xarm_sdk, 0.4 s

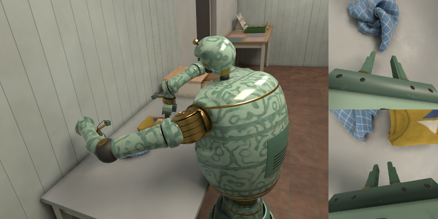R 459 13 918, 14 12 -98, 60 -80 -1, 23. L 567 301 847, -15 -48 -87, -94 33 -1, 40. Base. Camera -412 792 1558, 67 -60 -43, -69 -71 -9
right.set_servo_cartesian([459.2, 12.7, 918.5, -179.5, -10.6, 36.5])
right.set_gripper_position(178)
left.set_servo_cartesian([567.1, 300.7, 846.6, -179.2, -30.0, -109.6])
left.set_gripper_position(310)
base.move(0.0, 0.0, 0.0)

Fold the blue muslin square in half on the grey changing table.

right.set_servo_cartesian([459.1, 12.6, 918.5, -179.5, -10.6, 36.5])
left.set_servo_cartesian([565.7, 297.0, 840.3, -179.1, -30.0, -109.6])
